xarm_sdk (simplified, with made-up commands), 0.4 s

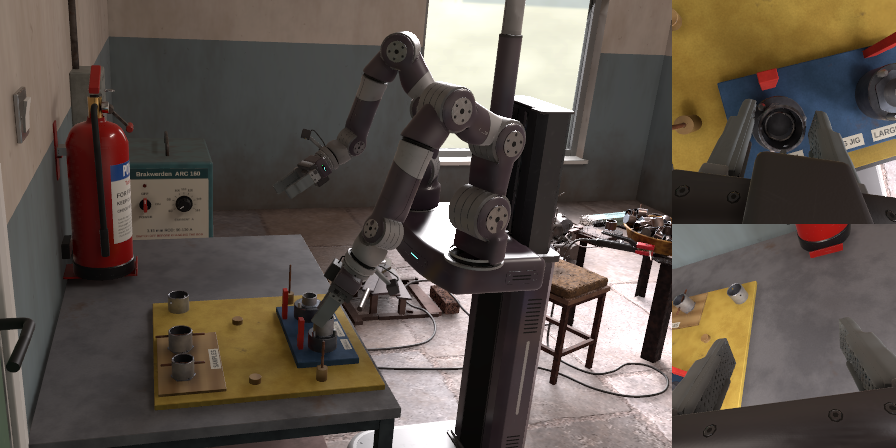R 401 -242 233, 83 20 -52, 13 -98 -17, 94. L 402 218 102, 45 -21 -87, -41 -91 1, 50. Base. Camera 740 1513 760, -25 -91 -33, -97 25 5
right.set_servo_cartesian([401.2, -241.7, 232.6, -162.1, -56.7, -7.7])
right.set_gripper_position(850)
left.set_servo_cartesian([401.9, 217.7, 101.6, 179.4, -29.9, -24.0])
left.set_gripper_position(455)
base.move(0.0, 0.0, 0.0)

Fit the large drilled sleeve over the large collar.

right.set_servo_cartesian([401.4, -241.8, 232.5, -162.1, -56.7, -7.6])
left.set_servo_cartesian([441.3, 178.5, 130.2, 176.5, -22.4, -21.0])
left.set_gripper_position(509)
base.move(-0.1, -0.2, 0.0)
